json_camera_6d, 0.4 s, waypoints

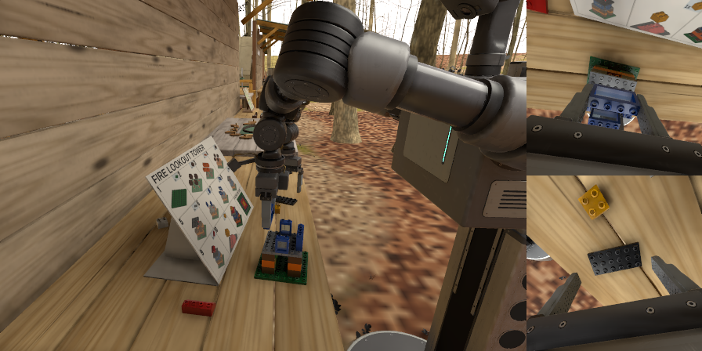R 81 42 1102, -1 94 34, -89 -16 42, 107. L 13 99 712, -1 94 34, 17 -33 93, 63. Base. Camera 1237, 1 -94 -34
{"right": {"position": [0.081, 0.042, 1.102], "rotation": [-0.447, 0.298, -0.843, -0.895, -0.161, 0.417], "gripper": 0.107}, "left": {"position": [0.013, 0.099, 0.712], "rotation": [-0.985, -0.070, 0.156, 0.170, -0.333, 0.927], "gripper": 0.063}, "base": [0.000, 0.000, 0.000]}

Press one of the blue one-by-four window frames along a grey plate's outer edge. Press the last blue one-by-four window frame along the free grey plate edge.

{"right": {"position": [0.079, 0.074, 1.114], "rotation": [-0.447, 0.298, -0.843, -0.895, -0.161, 0.417], "gripper": 0.109}, "left": {"position": [0.013, 0.127, 0.722], "rotation": [-0.988, -0.064, 0.141, 0.154, -0.336, 0.929], "gripper": 0.053}, "base": [0.000, 0.000, -0.001]}
